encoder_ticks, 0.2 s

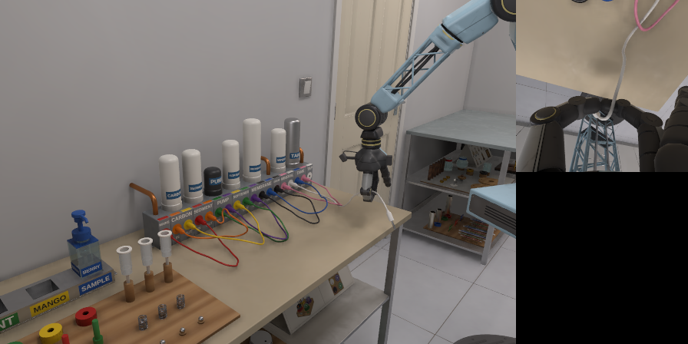R joints -81 28 -29 118 19 44 85, 353 451 906, -5 -7 -100, 70 -71 1, 0, tips 0 -14 159, 30 124 157, 0 7 161, -30 125 157. Torso joints 450. Base. Camera -698 1157 1415, 91 -27 -33, -29 -96 0
1128,2364,1716,3393,2267,2545,3013,0,0,-14,159,30,124,157,0,7,161,-30,125,157,450,0,0,2048

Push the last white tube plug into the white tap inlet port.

1082,2386,1685,3361,2317,2571,3200,0,0,-9,158,30,125,157,0,3,161,-30,126,157,450,0,0,2048
